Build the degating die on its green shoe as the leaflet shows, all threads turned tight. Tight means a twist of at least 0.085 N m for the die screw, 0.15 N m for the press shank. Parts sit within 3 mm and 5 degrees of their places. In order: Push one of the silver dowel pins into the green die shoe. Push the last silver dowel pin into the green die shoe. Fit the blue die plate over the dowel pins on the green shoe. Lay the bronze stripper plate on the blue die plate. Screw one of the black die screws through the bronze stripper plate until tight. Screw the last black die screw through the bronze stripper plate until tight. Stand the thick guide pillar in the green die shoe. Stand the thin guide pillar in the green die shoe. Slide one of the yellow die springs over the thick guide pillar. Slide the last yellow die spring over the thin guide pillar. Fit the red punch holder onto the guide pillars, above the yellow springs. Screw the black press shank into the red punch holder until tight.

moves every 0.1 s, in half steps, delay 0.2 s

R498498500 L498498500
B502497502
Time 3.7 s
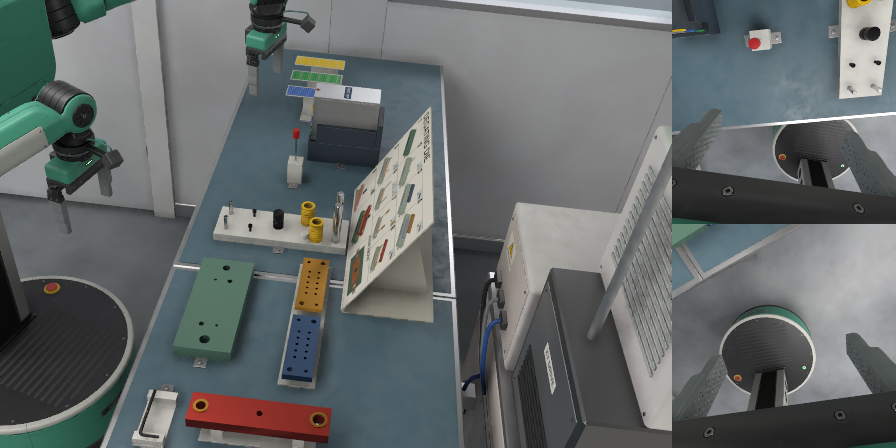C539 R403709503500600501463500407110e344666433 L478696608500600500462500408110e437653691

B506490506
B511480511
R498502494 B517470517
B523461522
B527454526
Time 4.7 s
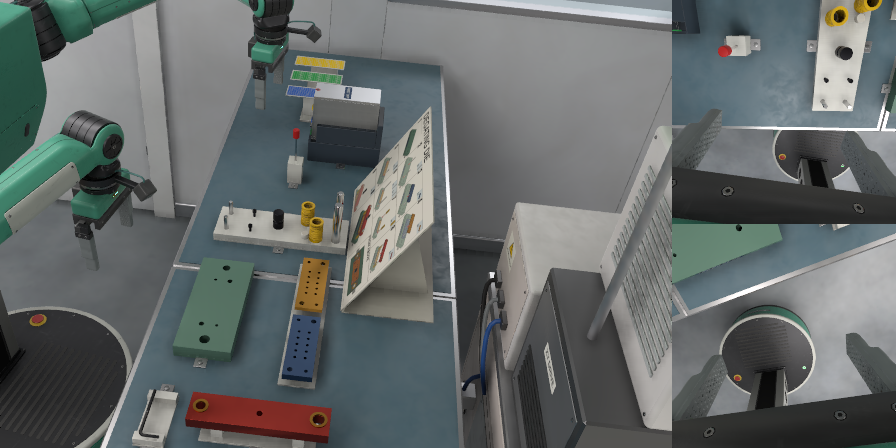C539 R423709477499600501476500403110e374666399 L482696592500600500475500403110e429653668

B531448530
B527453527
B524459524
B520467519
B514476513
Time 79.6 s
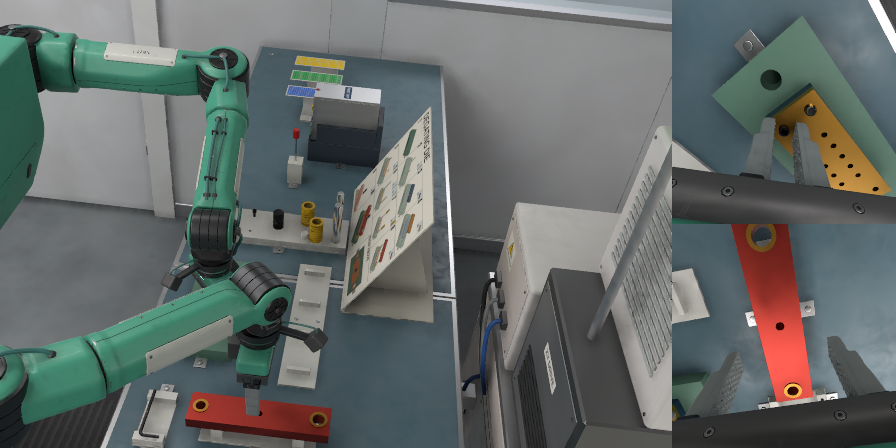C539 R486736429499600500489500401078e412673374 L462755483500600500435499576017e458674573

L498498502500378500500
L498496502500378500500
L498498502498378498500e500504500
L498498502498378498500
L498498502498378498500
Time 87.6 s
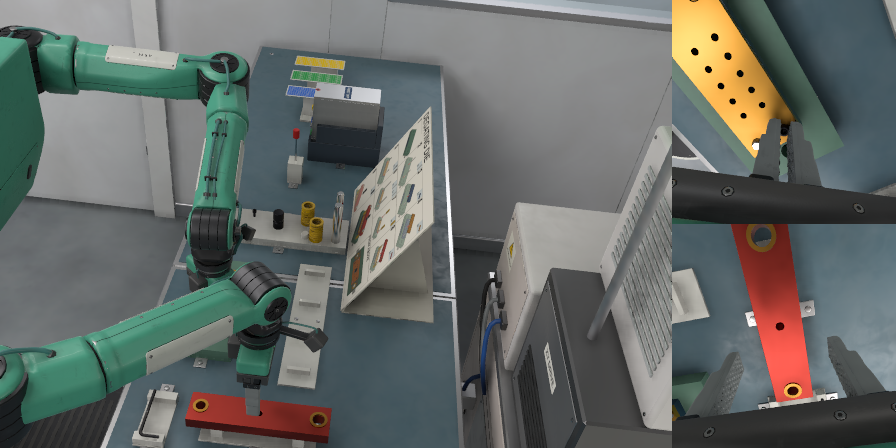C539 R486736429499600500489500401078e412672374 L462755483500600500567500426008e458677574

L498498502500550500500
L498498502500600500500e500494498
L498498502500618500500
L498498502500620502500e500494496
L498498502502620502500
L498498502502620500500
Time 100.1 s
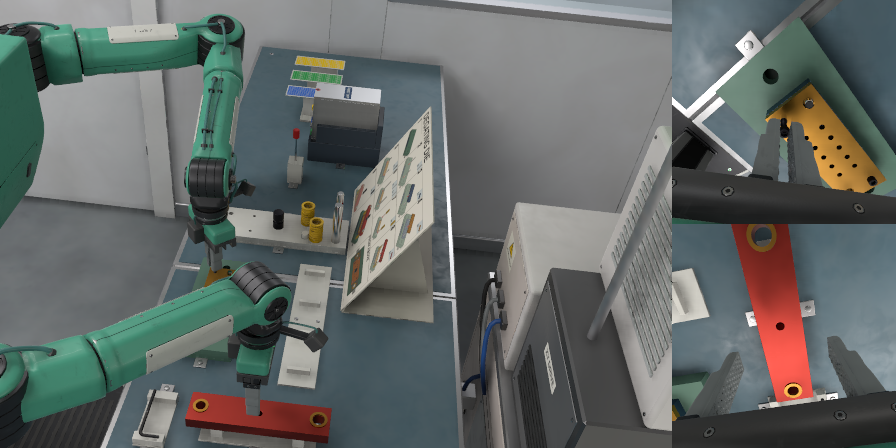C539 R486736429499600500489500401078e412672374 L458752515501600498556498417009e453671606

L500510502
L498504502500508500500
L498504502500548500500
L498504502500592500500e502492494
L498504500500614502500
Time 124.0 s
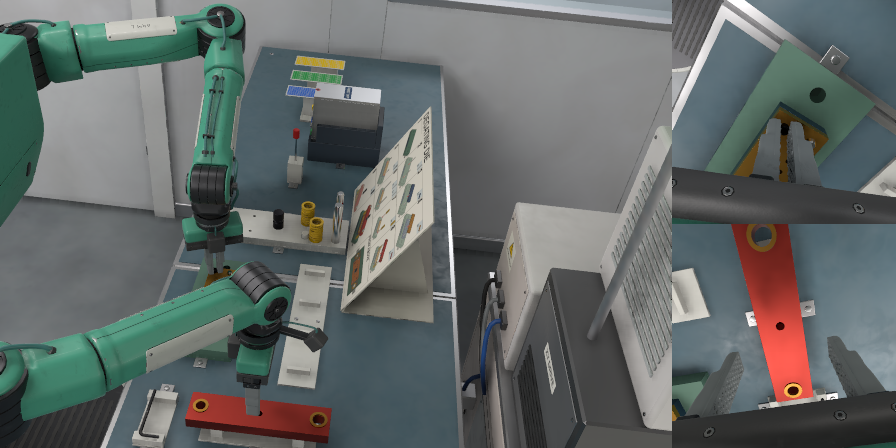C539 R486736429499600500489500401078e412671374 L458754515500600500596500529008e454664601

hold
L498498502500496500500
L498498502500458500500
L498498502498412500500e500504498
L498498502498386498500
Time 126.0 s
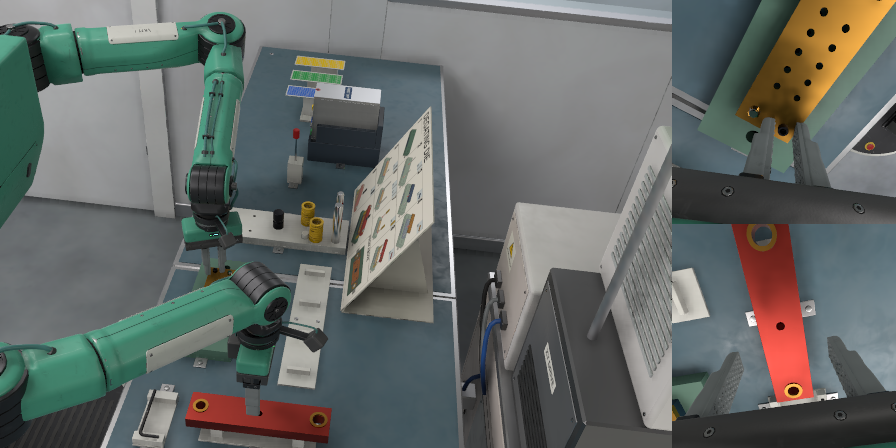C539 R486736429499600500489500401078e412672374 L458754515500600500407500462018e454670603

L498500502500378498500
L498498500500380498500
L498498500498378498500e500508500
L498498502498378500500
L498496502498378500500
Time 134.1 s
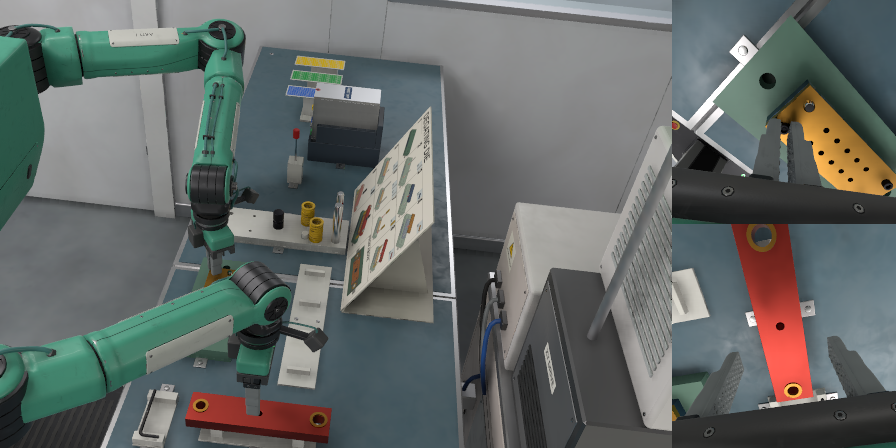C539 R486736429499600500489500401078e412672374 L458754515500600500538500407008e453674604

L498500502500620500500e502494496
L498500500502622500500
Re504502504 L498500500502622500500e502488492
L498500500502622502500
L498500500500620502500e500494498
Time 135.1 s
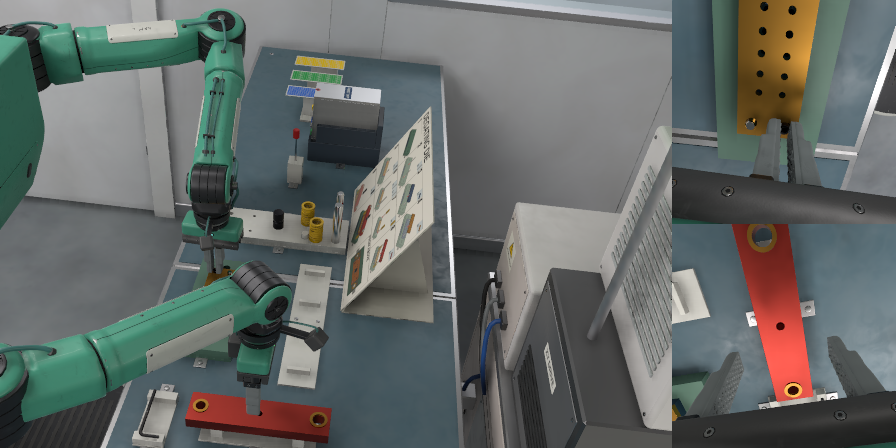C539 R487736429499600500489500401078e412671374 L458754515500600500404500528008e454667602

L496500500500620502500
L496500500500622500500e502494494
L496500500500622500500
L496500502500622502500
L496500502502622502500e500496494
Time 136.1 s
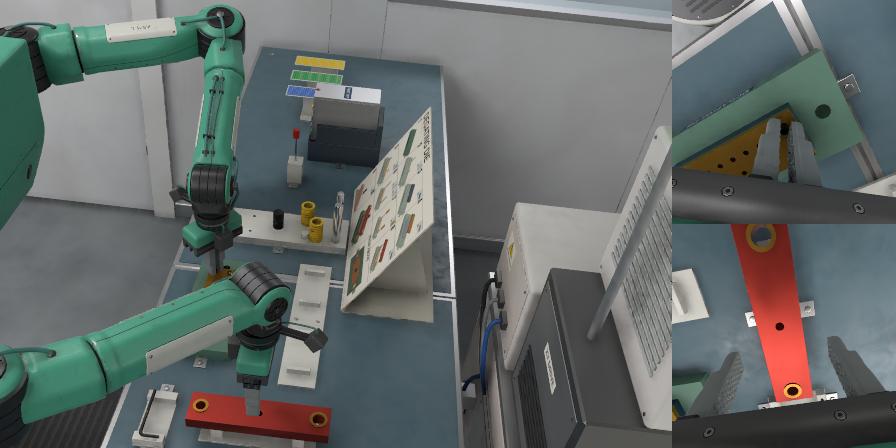C539 R486736429499600500489500401078e412673374 L458754515500600500581500559009e454665601

L500498500
hold
L500498500500500498514
hold
hold
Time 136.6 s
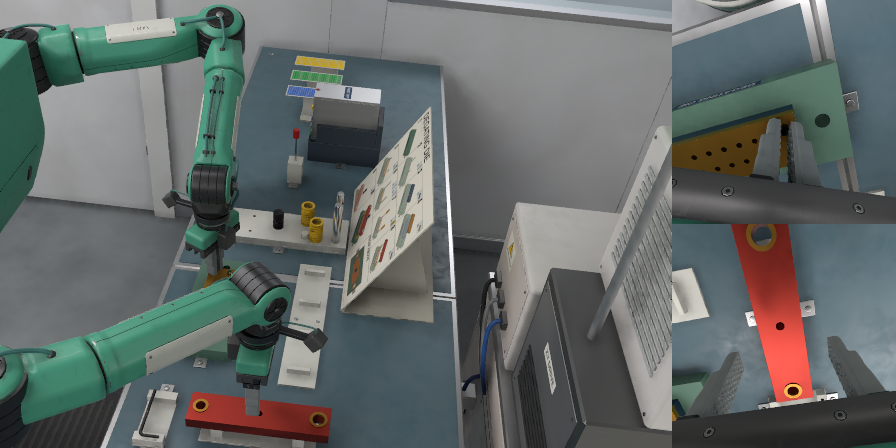C539 R486736429499600500489500401078e412673374 L458755515499600500555500583008e454665601

hold
L498494502498498500500
L498486502498492500500
L500478502500482500500
L502474504500462500500
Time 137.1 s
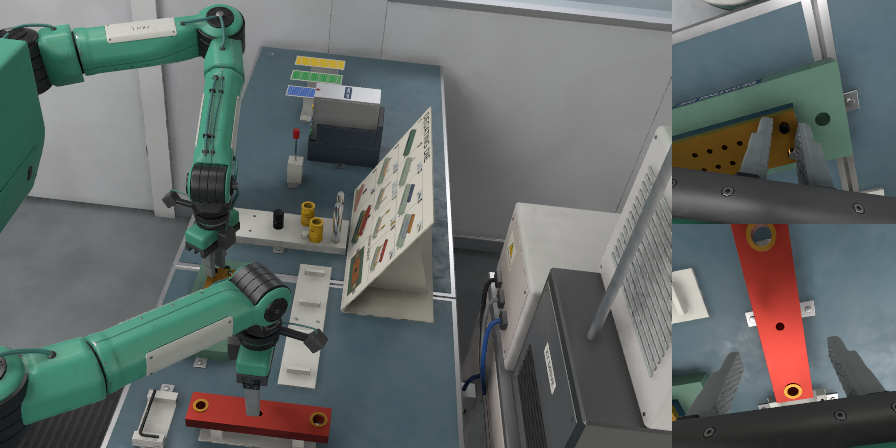C539 R486737429499600500489500401078e412673374 L458754515500600500554500584022e454664601

L506474506500444500500
L514474510500434500500e496486510
L525472517500426498503e493482516
L539466525500414498500e491484520
L555460536500404500500e487482530
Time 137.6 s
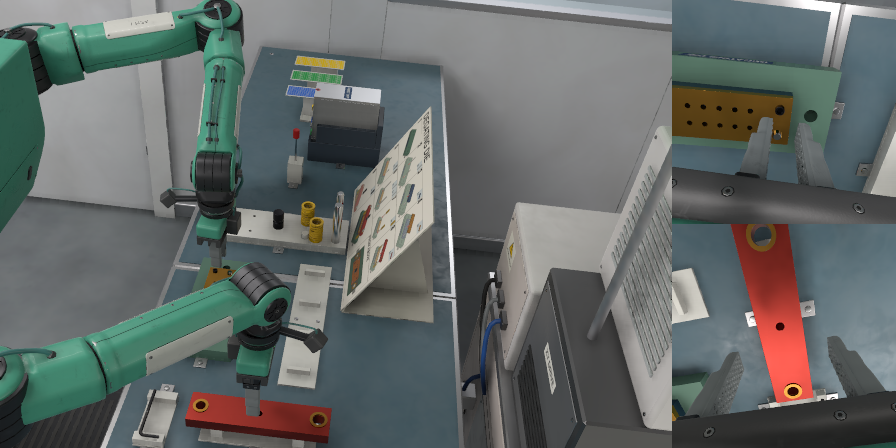C539 R486737429499600500489500401078e412673374 L462747517500600500505500600025e452660604

L569458544498400500500e485484534
L574462547498408498500e487488528
L567468542500426498500e491490518
L555476534500442500504e496494508
L547480528500446500500e498498504
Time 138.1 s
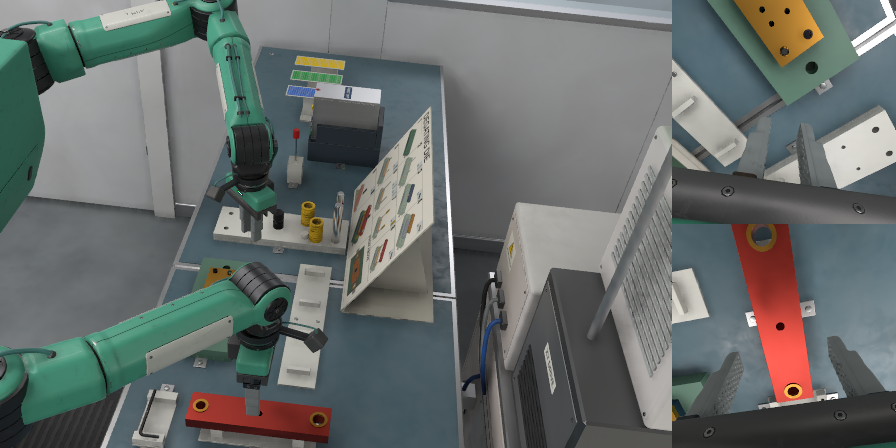C539 R486736429499600500489500401078e412673374 L478738527500600500433500575025e449657611

L545482528500440500500e498498504
L551480534500428498500e498492502
L555478536500422498500e498490500
L547480530500434498500
L543482527500446500503
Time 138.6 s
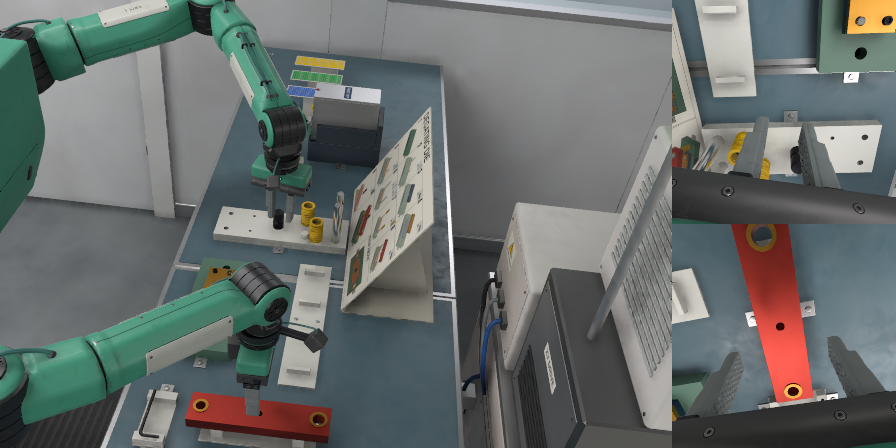C539 R486736429499600500489500401078e412673374 L492733535500600500403500524029e448654614

L555478534500442500500
L567476542500428498500e504494488
L572478546500412498500e507492482
L571484542500404498504e509498478
L559494534500402498500e511506476
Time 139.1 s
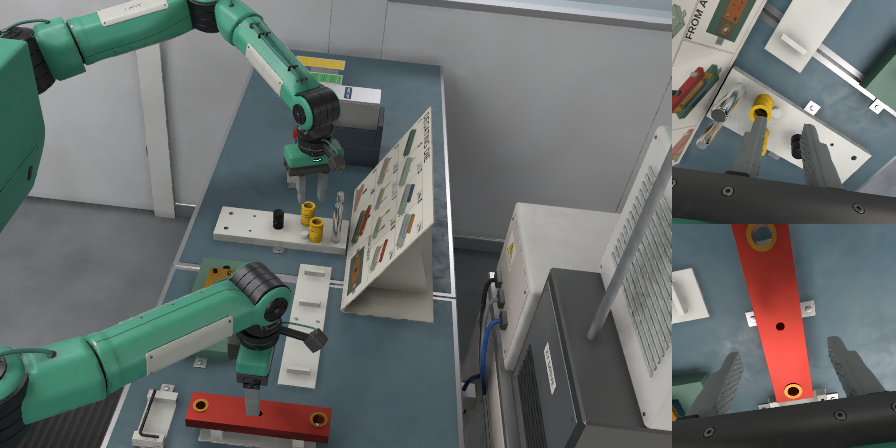C539 R486736429499600500489500401078e412673374 L510727546500600500411500454032e448652613

L543502527500408498500e511506478
L525506519500420500500e509506482
L514508510500434498500e506506486
L506512506500444498500e506508488
L502510504500456498500e504504490
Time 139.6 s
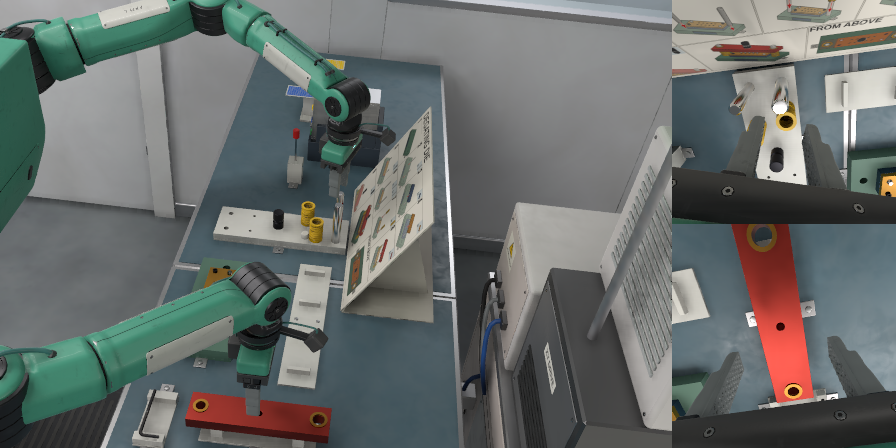C539 R486737429499600500489500401078e412673374 L521728552500600500469500405036e449652609

L500504502500478500500
hold
hold
hold
hold
hold
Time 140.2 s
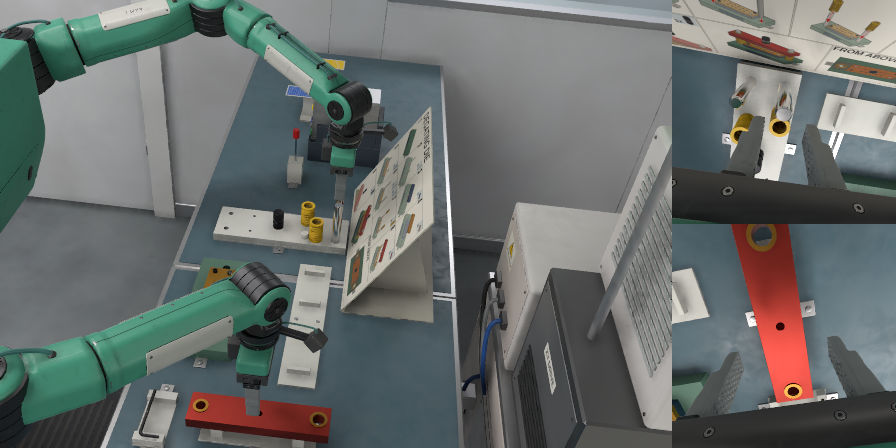C539 R486736429499600500489500401078e412673374 L521730552500600500489500401036e449653609

L496500500
hold
L498500500
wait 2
L498518502
L498540502498498498500
L498556502
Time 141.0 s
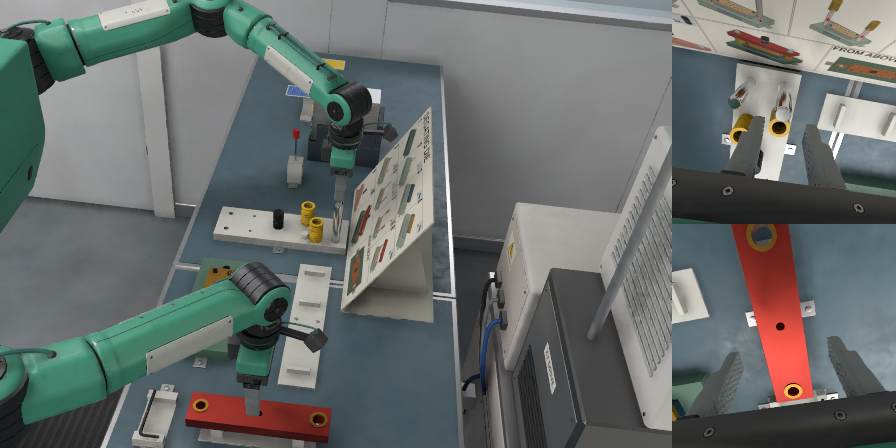C539 R486737429499600500489500401078e412673374 L521730552500600500489500401036e450654608

L498556502500500500500
L498548502
L498534502
L498516500
L498504500
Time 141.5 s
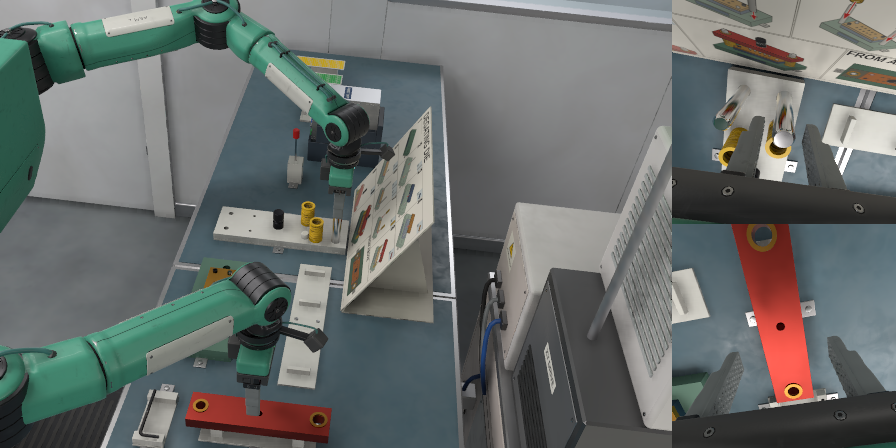C539 R486737429499600500489500401078e412673374 L521743552500600500489500401036e451660608

hold
L498498500500500500464
Le502496490
hold
hold
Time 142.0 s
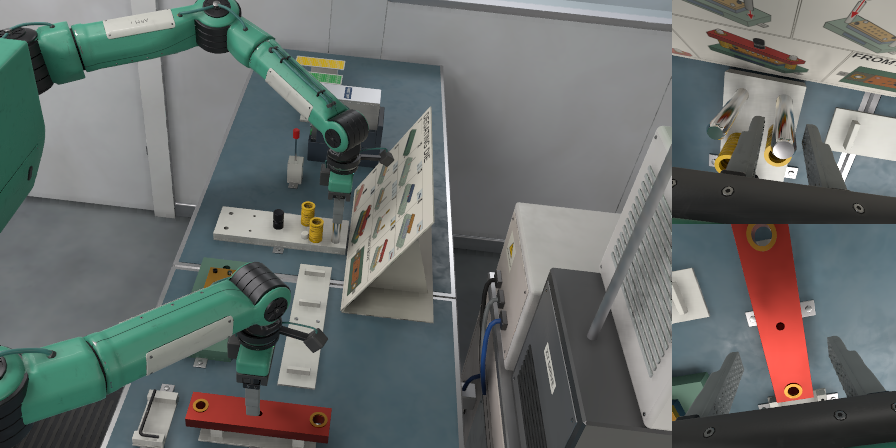C539 R486736429499600500489500401078e412673374 L521746552500600500489500401023e451661608

hold
hold
L496472502
L496446502
L498420500
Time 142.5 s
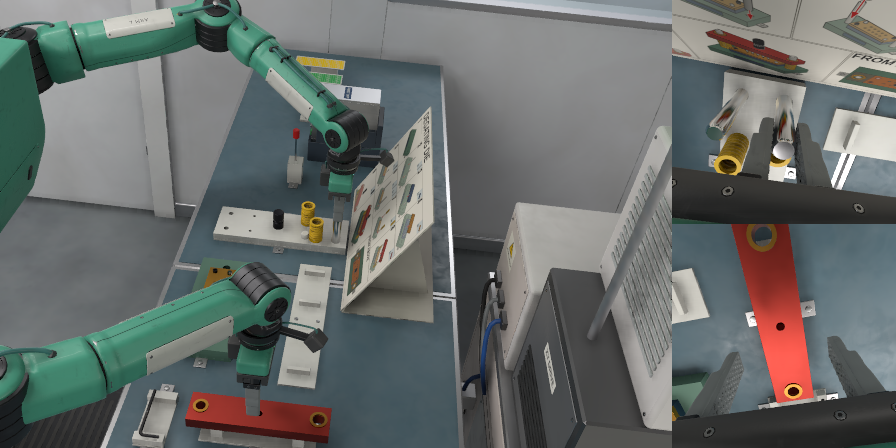C539 R486737429499600500489500401078e412673374 L521746552500600500489500401020e451660607

L496408500
L492420496e494464496
L486440488e496470492
L473460467e498478488
L458470449e500482486
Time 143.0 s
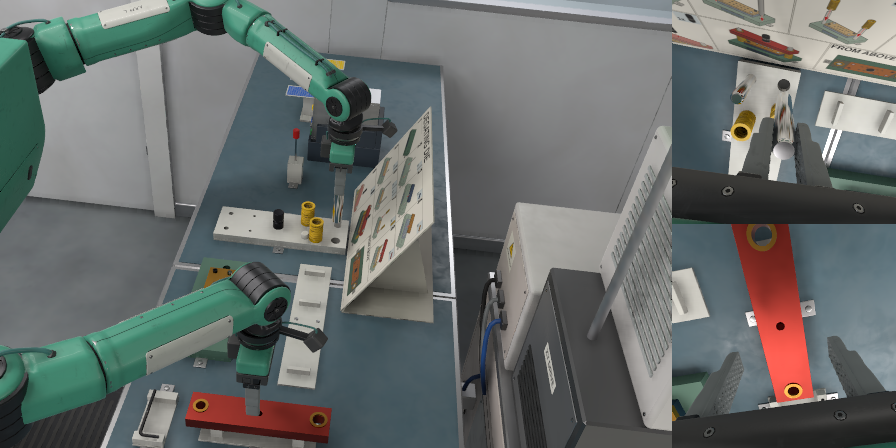C539 R486736429499600500489500401078e412673374 L520725551500600500489500401020e449650609

L442480432e501482482
L433486422e503482476
L429494418e507486468
L431498418e509488462
L431500418e509490460
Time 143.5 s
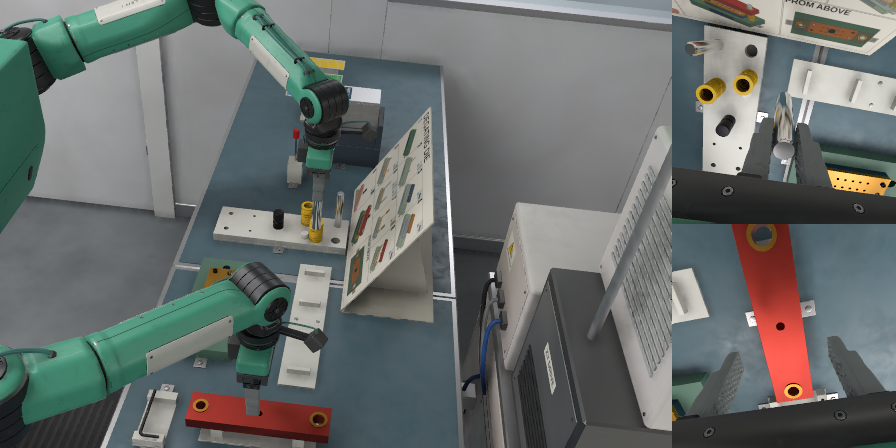C539 R486736429499600500489500401078e412673374 L505721533500600500489500401020e449645605

L431500420e509492458
L429500420e510492452
L429500420e510492446
L431500418e510492440
L431500418e508494438
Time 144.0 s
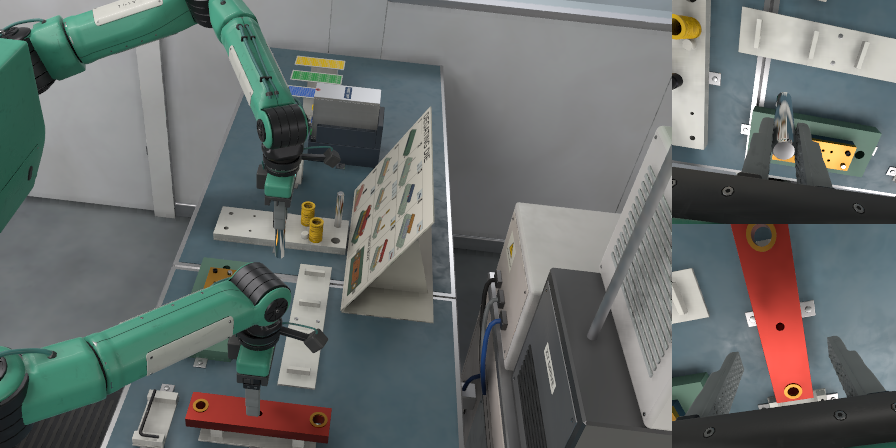C539 R486737429499600500489500401078e412673374 L487722511500600500489500401020e451641593

L431502420e506494434
L429504420e506498430
L431506420e504500428
L431510422e502504426
L438516430e500508430
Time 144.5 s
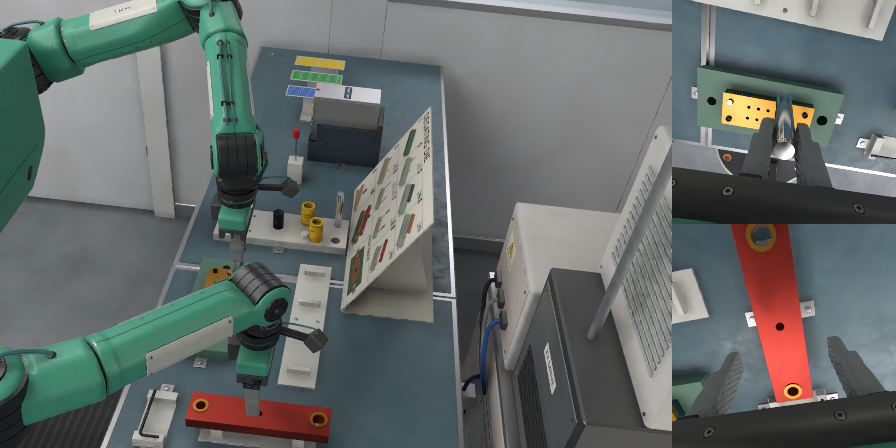C539 R486736429499600500489500401078e412673374 L469723488500600500489500401020e452639575

L448522442e500512438
L465528463
L481526481
L492516496
hold
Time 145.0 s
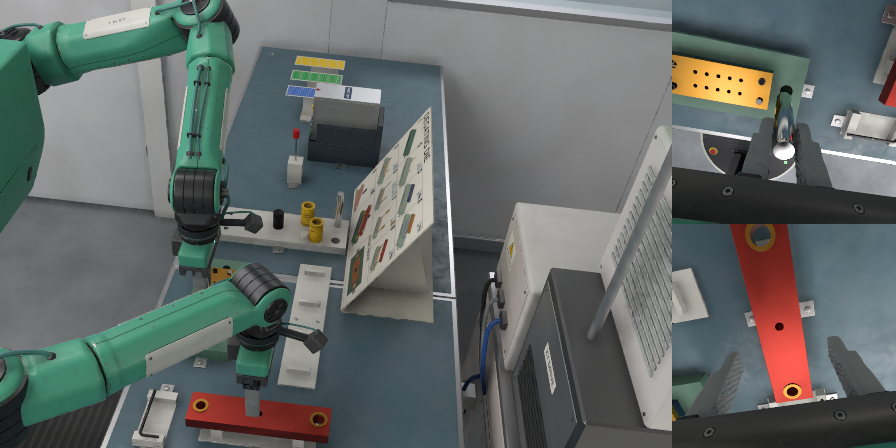C539 R486737429499600500489500401078e412673374 L458729475499600500489500401020e452640563

hold
L498494502500500498500
hold
L498496502
L498500502
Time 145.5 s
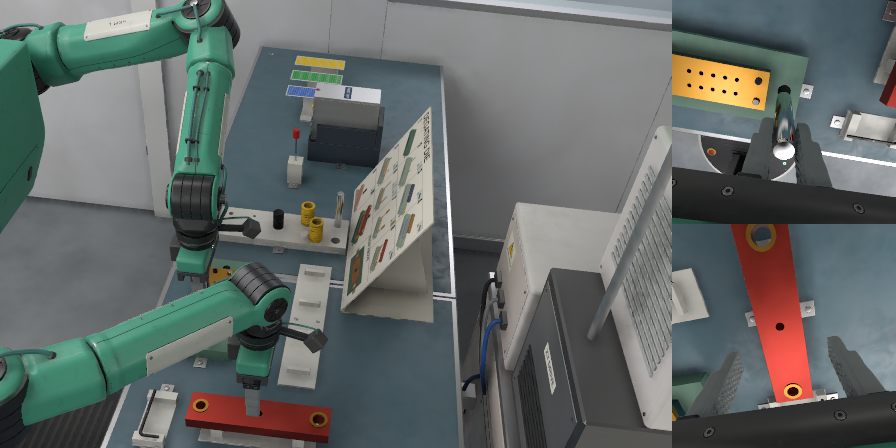C539 R486737429499600500489500401078e412673374 L457731474500600500489500401020e453642561

L498516502
L496532502
L496536502
L496532504
L498528504
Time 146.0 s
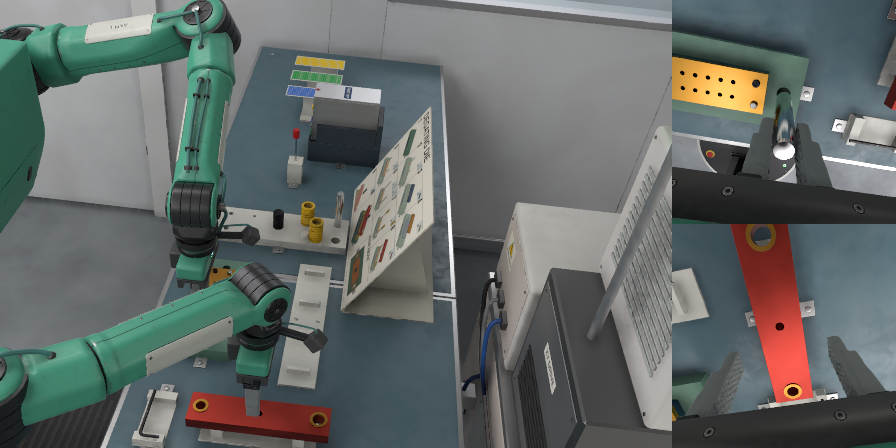C539 R486737429499600500489500401078e412673374 L457736474500600500489500401020e453644560

L498526502e504518492
L498524502e502512492
L498520502
L498512502
hold
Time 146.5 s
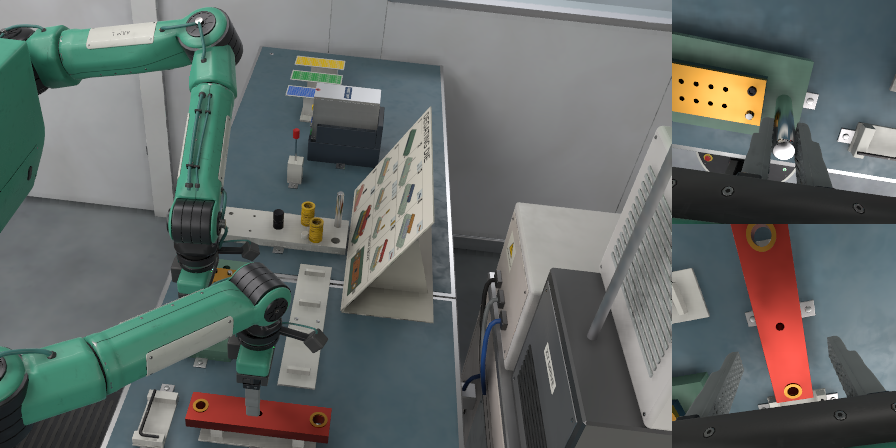C539 R486737429499600500489500401078e412673374 L457744474500600500489500401020e454648559

hold
L498496502
hold
hold
hold
L498498502500500500517
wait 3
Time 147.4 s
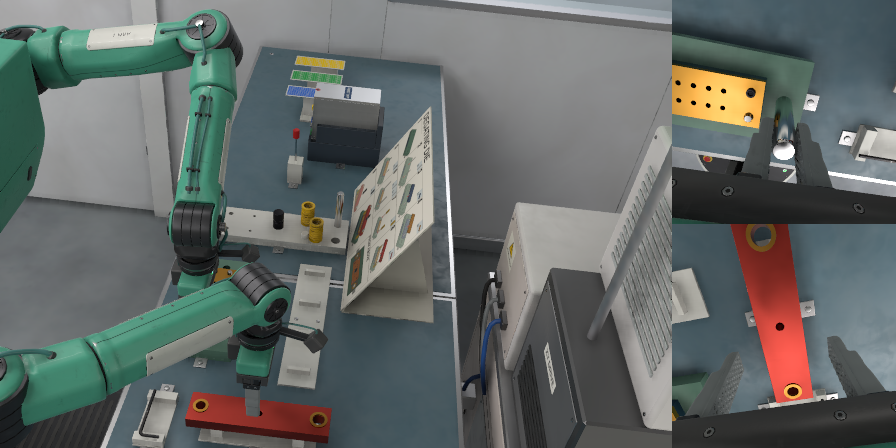C539 R486737429499600500489500401078e412673374 L457745474500600500489500401035e454649558

L498490502
L498470502498500500500
L498452504
L500444506500502500500
L504448510
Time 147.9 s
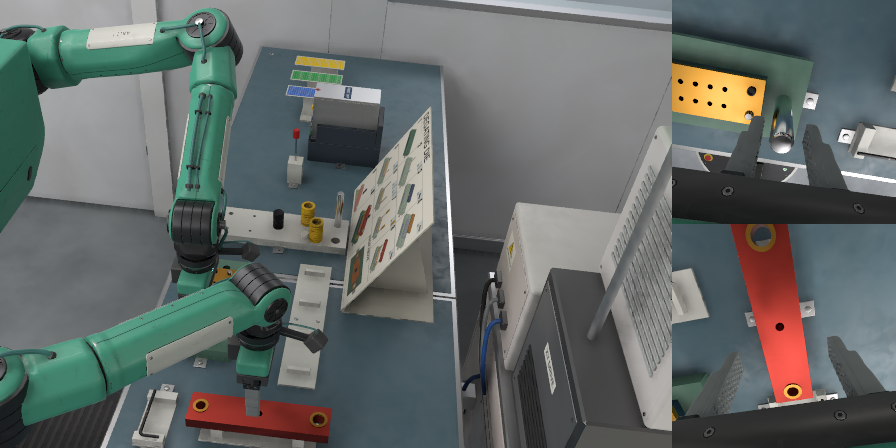C539 R486737429499600500489500401078e412673374 L457741474500600500489500401037e454646560

L511460518500502500500e495478518
L521470535500504500500
L534476555500504500500
L548480572500504500500
L555484582
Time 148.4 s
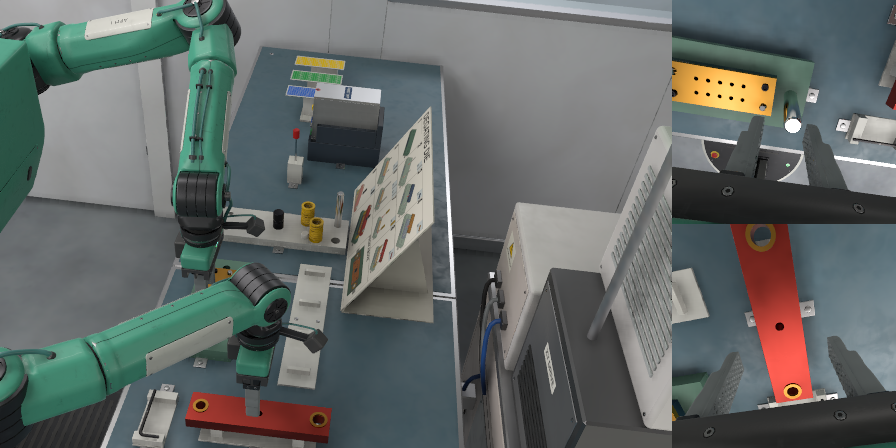C539 R486737429499600500489500401078e412673374 L461730479500600500487500401037e453641568

L559488586500502500500e497502576
L559492586500504500500e496504570
L559494586500504500500e496510566
L559496586500504500500e494514564
L559496588500504500497e492514560
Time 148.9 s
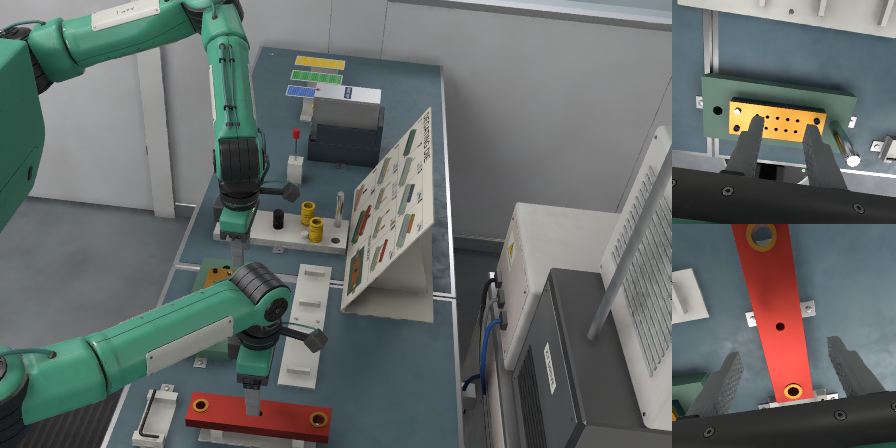C539 R486737429499600500489500401078e412673374 L475727499500600499484499401037e452641585

L559496588500504500500e492516556
L559494586500504500500e490514552
L559496584500504498500e490514546
L559496586502504498500e491516542
L559496586502504500500e493518536
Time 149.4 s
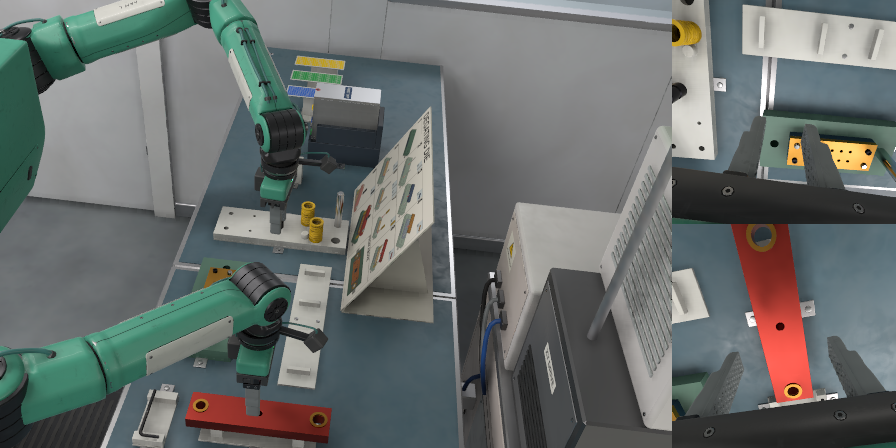C539 R486736429499600500489500401078e412673374 L491727522499600499480499402034e450644602

L559496586500504500500e493518532
L557496586e493516528
L557498586500502500500e495520522
L559502586502504500500e500522514
L555508578502504498500e504526508
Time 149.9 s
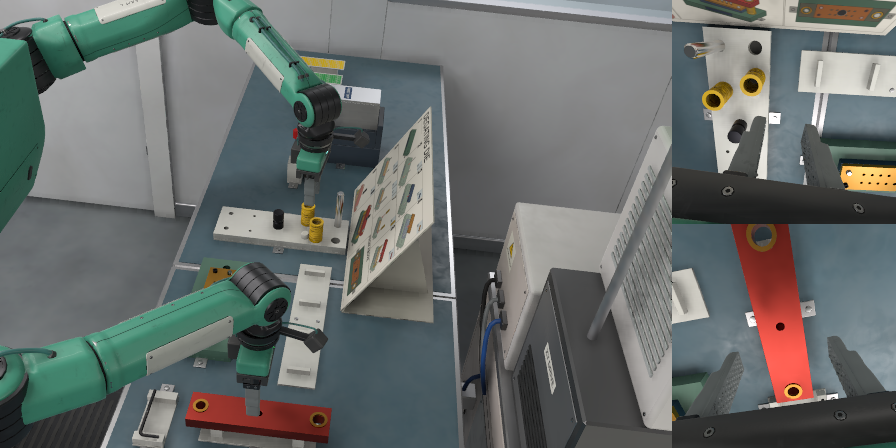C539 R486737429499600500489500401078e412673374 L507726544500600499477499403034e447648612

L548514568500504498500e504522504
L534522553500504500500
L521524533500504500500
L510522514
L502510504
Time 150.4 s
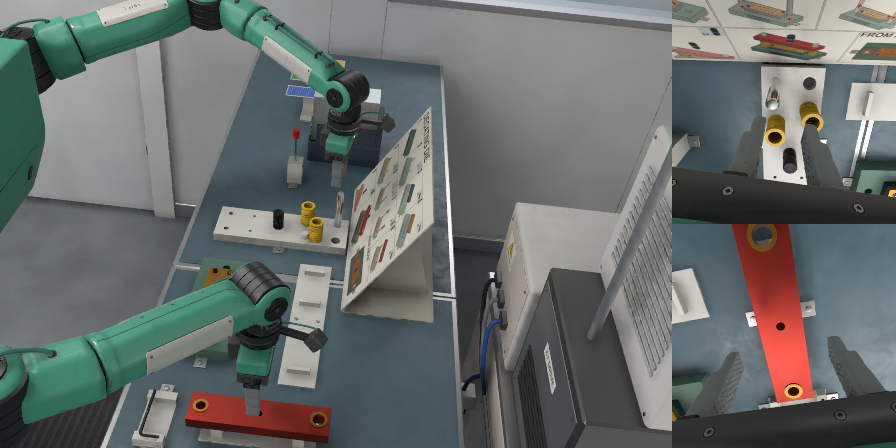C539 R486737429499600500489500401078e412673374 L522731565499600499473499404034e446654616

hold
L496498500
hold
L498506500
L498524500502502498500
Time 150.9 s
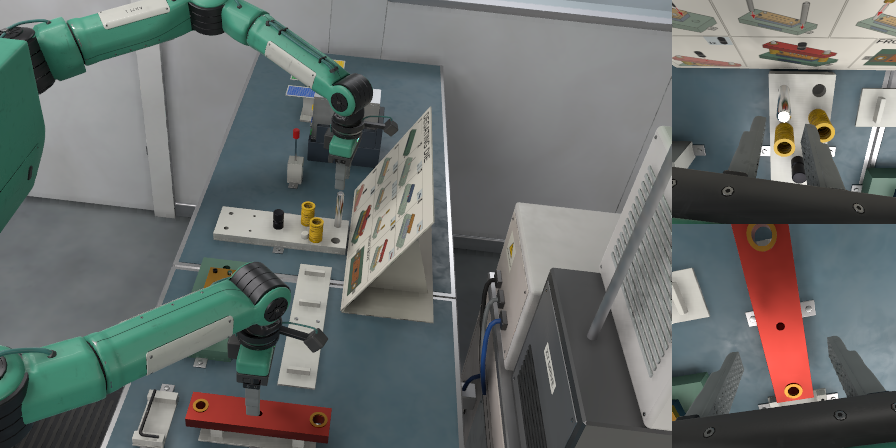C539 R486736429499600500489500401078e412673374 L523733566499600499472499404034e447655616

L498540500
L498552500
L498550502
L498540502
L498526500e506514488
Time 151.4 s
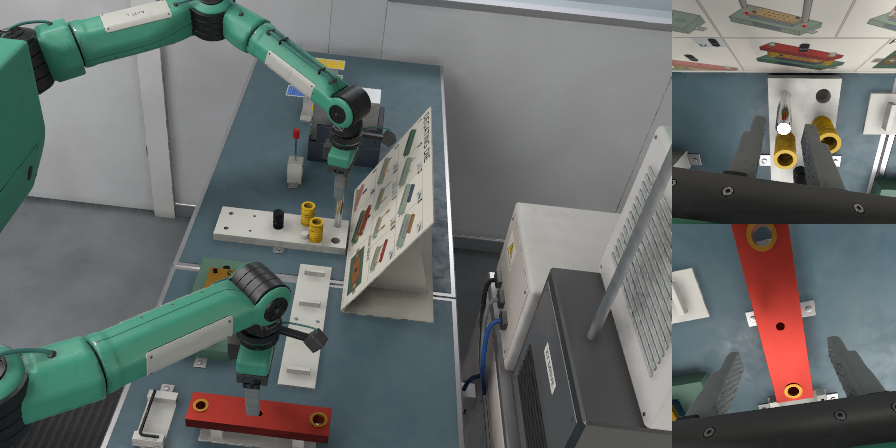C539 R486737429499600500489500401078e412673374 L523741566500600500471500404034e448659616

Le504506490
L498500500
hold
hold
L498496502500500500467
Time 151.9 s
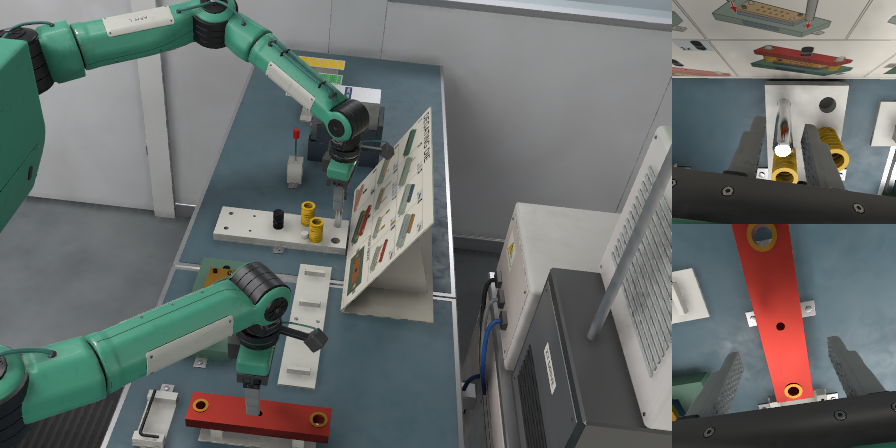C539 R486736429499600500489500401078e412673374 L523748566500600500472500404034e448662615

hold
hold
hold
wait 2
L496474500
L496446500
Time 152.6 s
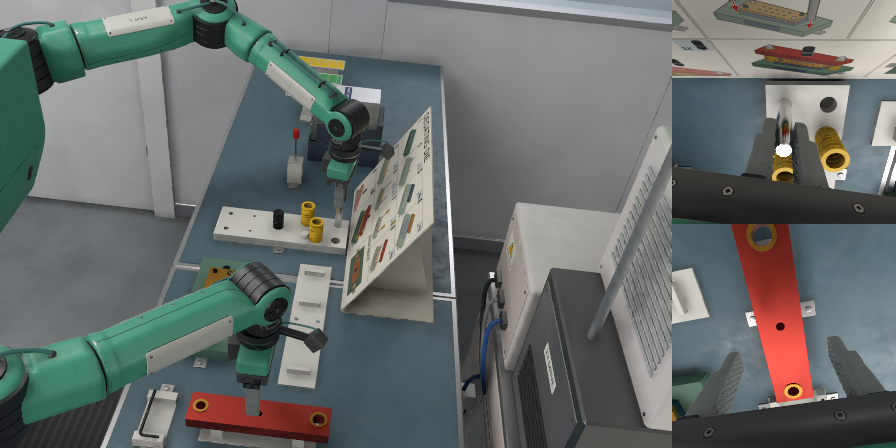C539 R486737429499600500489500401078e412673374 L523748566500600500472500404016e448662615

L498418500e494466500
L496410498e492458498
L488420494500498500500e494464498
L474440485500496500500e492472504
L449462468500494500500e490474508
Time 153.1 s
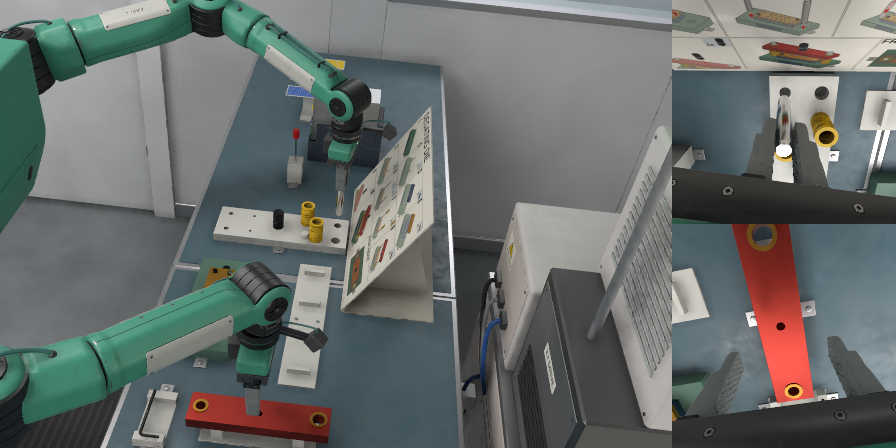C539 R486736429499600500489500401078e412673374 L523731566500600500472500404016e446653617

L428476452500494500500e488474510
L414488441500494500500e490480508
L408494437498494500500e494484504
L406500437498492502500e498486496
L408504437500492502500e500486490
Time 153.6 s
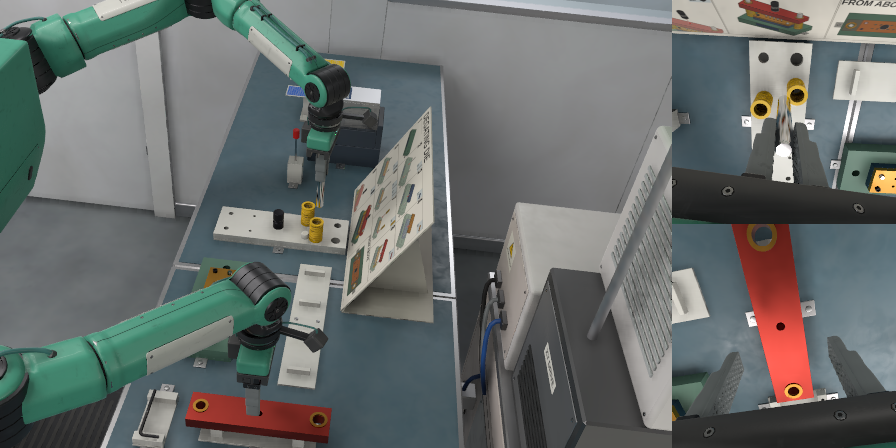C539 R486736429499600500489500401078e412673374 L506724554501600501477501403016e442646620

L408506437500494500500e505488484
L406506437500494500500e507488480
L406508437500494500500e509488474
L408512439500494502500e513490466
L416520443498494502500e515496464
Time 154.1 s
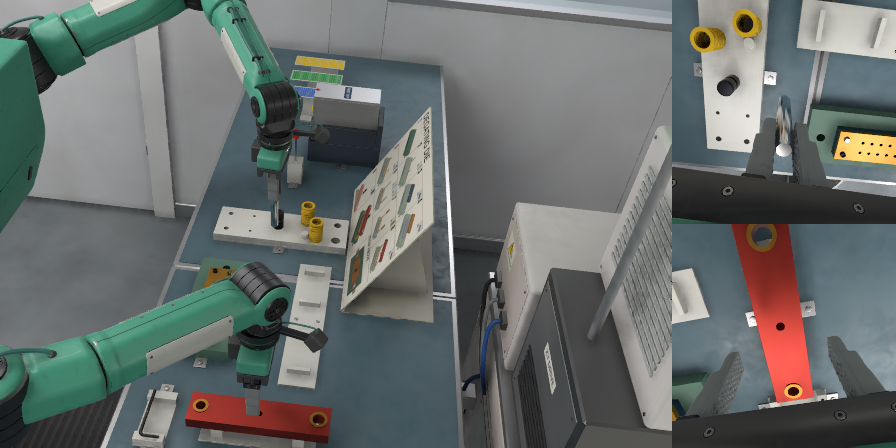C539 R486736429499600500489500401078e412673374 L482725537501600501483501401016e443642617

L426528449498492500500e517502463
L449532466e517510469
L471530483500498500500e515514476
L486518494e508510488
L494506500
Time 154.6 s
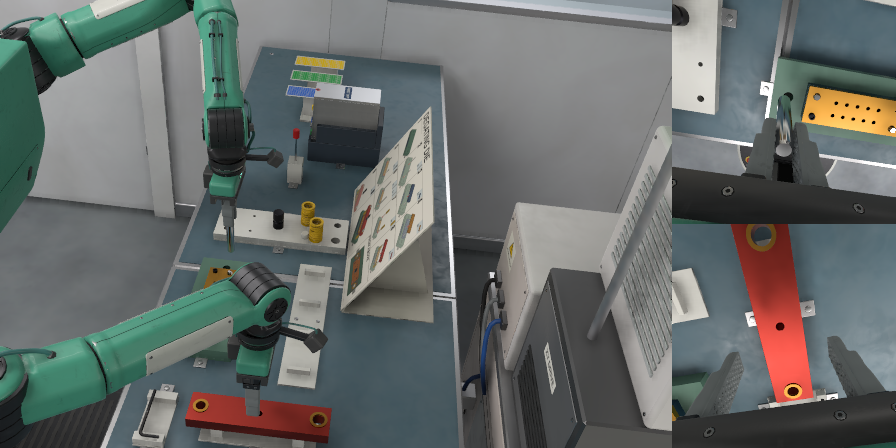C539 R486737429499600500489500401078e412673374 L464731525501600500488500401016e446641610

hold
hold
L498514502500498500500
L498532500
L498536500
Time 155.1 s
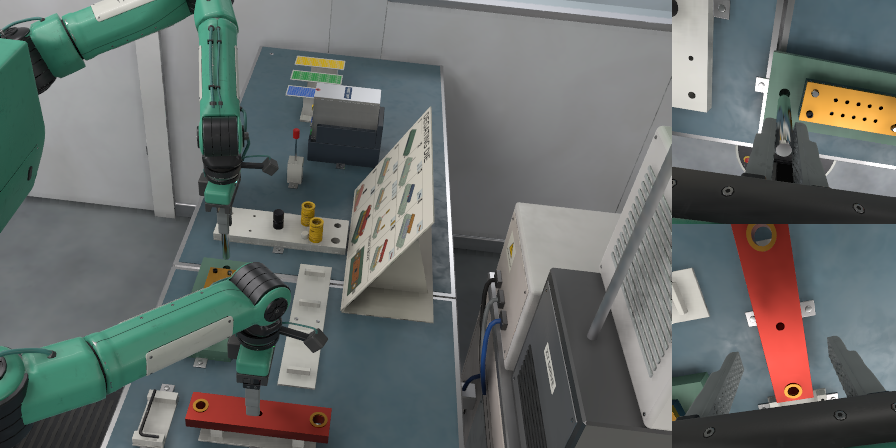C539 R486736429499600500489500401078e412673374 L463734524501600500489500401016e446642608

L498528500
L498524502
L498524502
L498524502
L498522502e506510492
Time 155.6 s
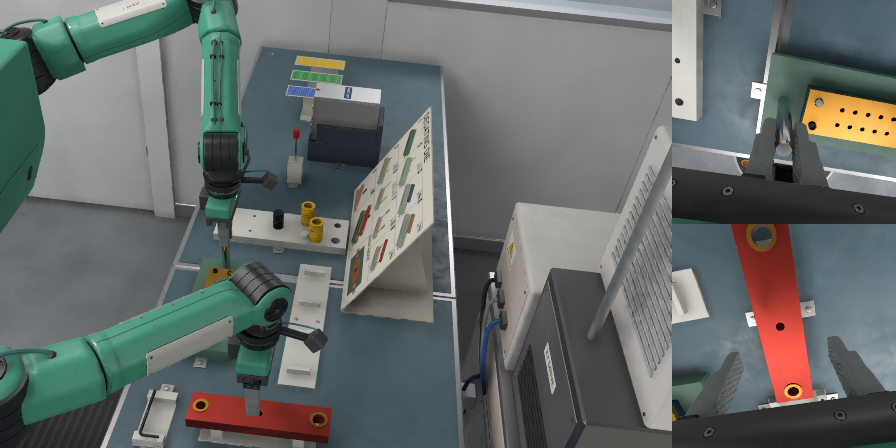C539 R486737429499600500489500401078e412673374 L463744524500600500489500401016e449648607

L498512502
hold
hold
R500498502
L498498502
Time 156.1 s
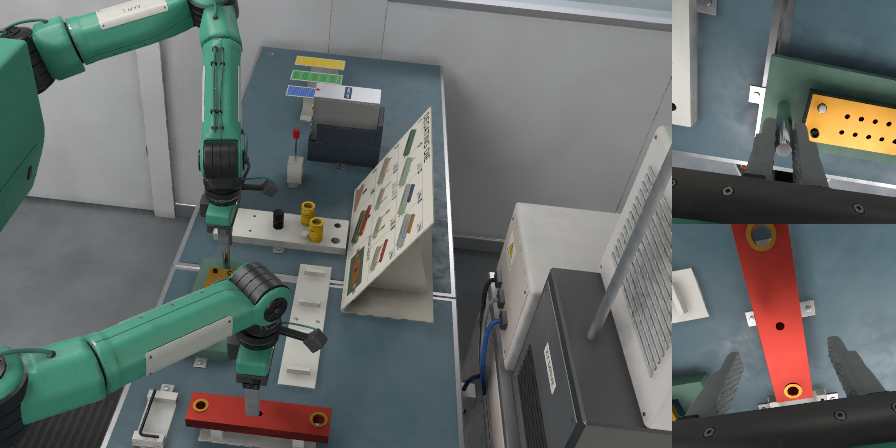C539 R486736429499600500489500401078e412673374 L463747524500600500489500401016e450649606

hold
hold
hold
L498498502500500500517
hold
hold
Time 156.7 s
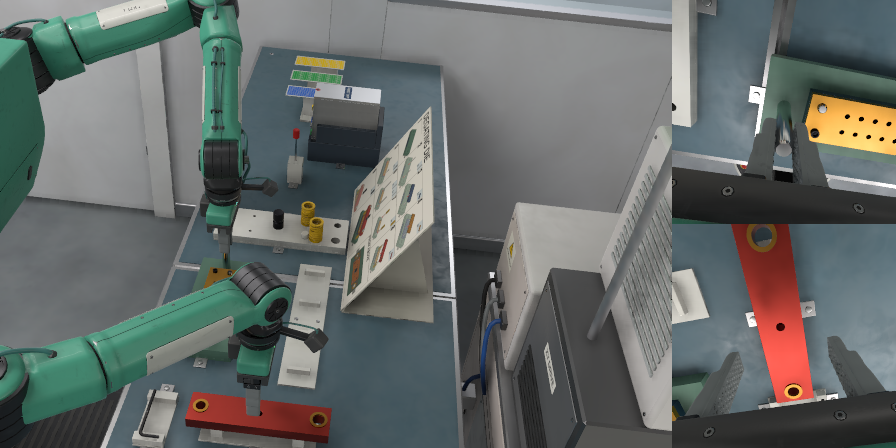C539 R486737429499600500489500401078e412673374 L463747524500600500489500401016e450649606

hold
L498498500
L498480500
L498456500
L500444504
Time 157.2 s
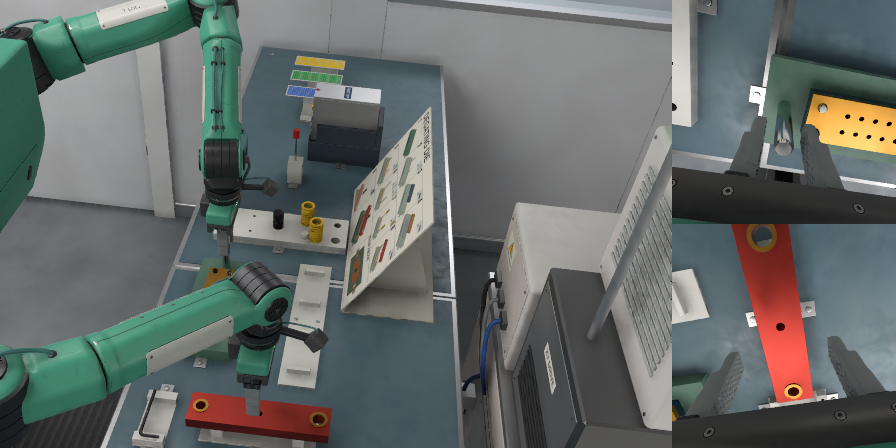C539 R486737429499600500489500401078e412673374 L463746524500600500489500401033e449648606

L504446508500500500503
L521458517
L541474527e491496518
L565490542e493506520
L582500553500500500503e495516522
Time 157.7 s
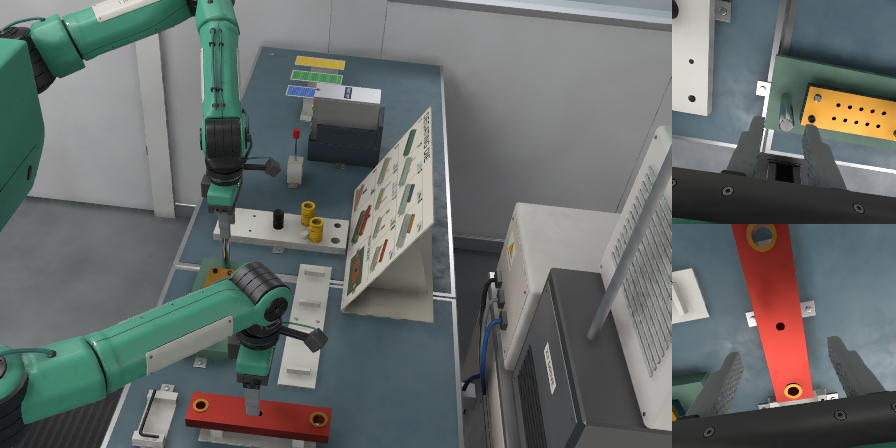C539 R486736429499600500489500401078e412673374 L466734526500600500489500401036e446643611

L590510559e497524522
L592516559e502528514
L590520559e506532508
L588524557500500500505e508534502
L584532555e510536496
